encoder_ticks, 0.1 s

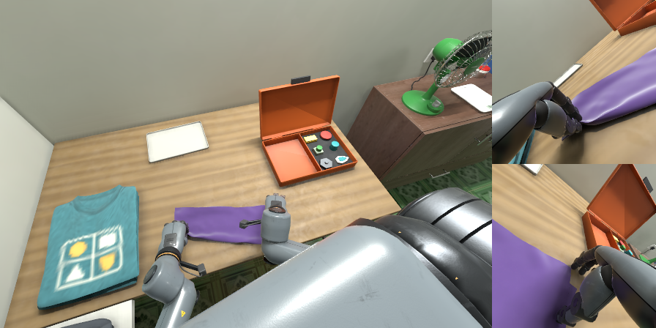R joints -24 33 -39 110 -30 -70 88, 342 -258 17, -4 -7 -100, 80 -60 0, 76, tips 17 1 124, 28 93 125, 6 94 125, -17 94 121. L joints -20 13 -41 94 -45 -23 51, 420 36 26, 30 -10 -95, -90 31 -32, 0, tips 16 -40 124, 24 -54 125, 6 -52 126, -13 -48 121. Torso joints 809. Base. Camera 114 -34 754, 52 -28 -81, -47 -88 0
1780,2421,1605,3295,1708,1257,3048,76,17,1,124,28,93,125,6,94,125,-17,94,121,1825,2197,1583,3122,1541,1788,2623,0,16,-40,124,24,-54,125,6,-52,126,-13,-48,121,809,0,0,2048

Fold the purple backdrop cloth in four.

1772,2424,1607,3313,1699,1247,3044,55,17,12,124,27,82,125,6,82,125,-16,83,121,1817,2199,1584,3127,1537,1791,2624,9,17,-30,123,25,-66,125,6,-65,126,-15,-68,123,809,0,0,2048
